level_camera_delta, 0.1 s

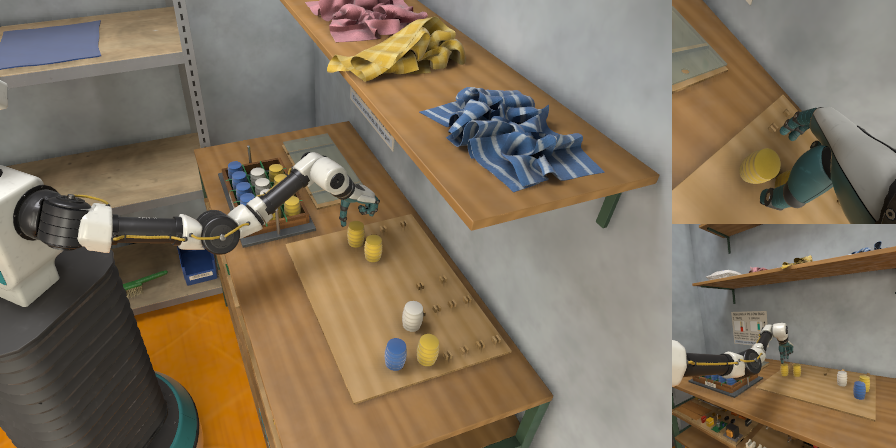R 61 1002 1199, 0 100 0, 82 0 57, 76, tips 15 1 124, 24 92 126, 6 92 125, -10 40 66, -21 39 60. Base. Camera 1116, 0 65 76, 100 0 0

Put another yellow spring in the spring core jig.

R501510500500500500495t500505500i500496500m500495500r500500499l500500500 B500500500
